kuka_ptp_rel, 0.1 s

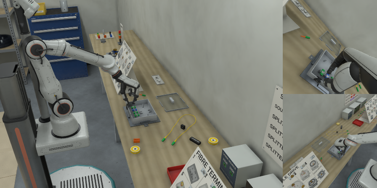R joints -15 -17 138 -42 38 24, 472 55 80, -6 -19 -98, 100 0 -7, 5, tips 21 48 176, 22 86 178, 9 63 92, -14 60 81, -32 59 74. Torso joints 405. Base. Camera 189 -1406 952, 21 85 -48, 97 -25 -4

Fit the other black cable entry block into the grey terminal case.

PTP_REL {A1 4.21, A2 2.57, A3 -2.81, A4 8.53, A5 -1.74, A6 -10.97}
GRIP(5.3)
SET_middle({middle_x 0.1, middle_y -3.1, middle_z 2.8})
SET_ring({ring_x 0.1, ring_y 0.4, ring_z -1.8})
SET_little({little_x -0.2, little_y -1.3, little_z 4.6})
